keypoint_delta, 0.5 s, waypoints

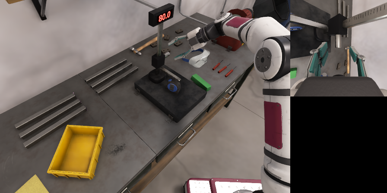R 145 497 710, -71 66 24, -48 -71 52, 65. Camera 662, -1 77 63, 100 1 0

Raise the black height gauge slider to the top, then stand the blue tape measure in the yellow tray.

R462537512497497501501503497
